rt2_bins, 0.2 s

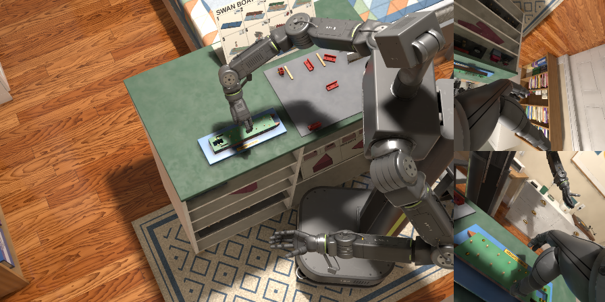R 490 -164 122, -2 -2 -100, -48 88 -1, 72, tips 13 -3 104, 20 82 105, 5 81 105, -8 34 55, -18 33 50. L 343 345 219, 88 38 28, -45 52 72, 81, tips 13 10 103, 18 -89 104, 3 -90 105, -11 -90 102, -24 -88 86. Base. Camera 423 824 1866, 6 -44 -90, -100 -8 -3

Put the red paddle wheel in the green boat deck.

0 128 128 128 128 128 128 51 128 125 128 125 132 128 127 102 117 128 128 128 128 128 128 128 128 128 128 128 128 0 128 128 128 128 128 128 128 128 128 128 128 128 128 128 128 128 128 128
